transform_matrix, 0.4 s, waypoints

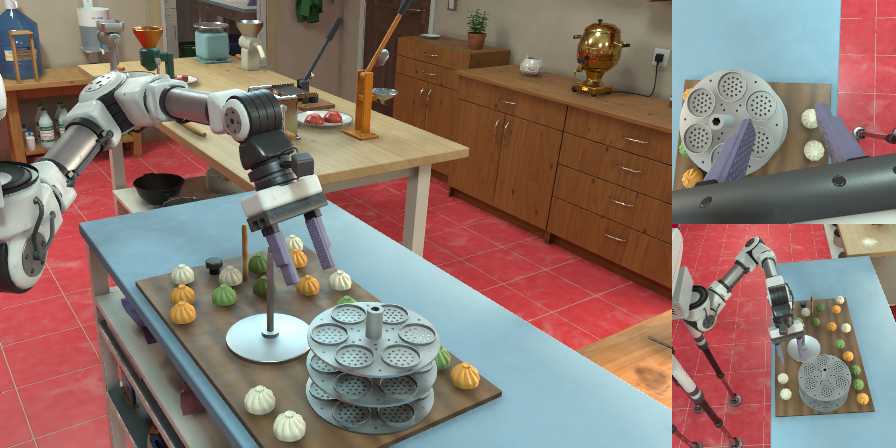R 578 -250 270, 7 -51 -85, -99 -16 1, 60. Base. Camera 68 -922 706, 58 71 -40, 78 -62 4
matrix: 0.141 -0.987 0.071 0.578 -0.843 -0.157 -0.514 -0.250 0.519 0.012 -0.855 0.270; gripper: 0.060
base: 0.000 0.000 0.000

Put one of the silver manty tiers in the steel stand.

matrix: 0.492 -0.764 0.417 0.612 -0.574 -0.645 -0.504 -0.256 0.655 0.009 -0.756 0.232
